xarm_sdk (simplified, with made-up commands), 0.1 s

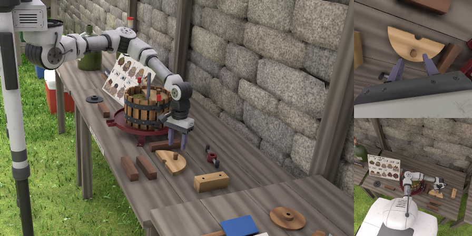R 696 -177 85, -1 0 -100, -49 87 0, 50. Base. Camera 61 -1405 794, 42 82 -40, 90 -42 7
arm.set_servo_cartesian([695.7, -177.4, 84.6, 179.9, -0.4, -150.7])
arm.set_gripper_position(384)
base.move(0.0, 0.0, 0.0)

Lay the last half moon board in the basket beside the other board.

arm.set_servo_cartesian([696.4, -176.7, 56.5, 179.9, -0.4, -151.2])
base.move(0.1, 0.2, 0.0)
